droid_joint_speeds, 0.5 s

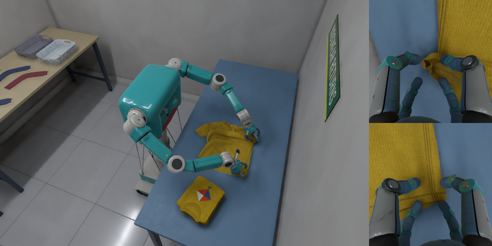R joints 57 27 -53 60 60 -51 86, 649 -126 34, 44 34 -83, 64 -77 3, 44, tips 0 -28 123, 28 0 123, 0 28 123, -29 0 123. L joints 75 24 -84 51 -116 50 -82, 677 150 41, 50 -1 -87, -62 -70 -35, 44, tips 0 29 123, 29 0 123, 0 -28 123, -29 0 123. Torso joints 467. Base. Camera 658 -967 1383, -27 60 -75, 93 37 -4

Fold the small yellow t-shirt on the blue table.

[0.06, 0.13, -0.05, 0.21, 0.03, -0.14, 0.14, 0.65, 0.000, 0.000, 0.000, 0.000, 0.000, 0.000, 0.000, 0.000, 0.000, 0.000, 0.000, 0.000, 0.10, 0.14, 0.04, 0.25, 0.12, 0.22, 0.03, 0.66, 0.000, 0.000, 0.000, 0.000, 0.000, 0.000, 0.000, 0.000, 0.000, 0.000, 0.000, 0.000, 0.001, 0.000, 0.000, 0.000]
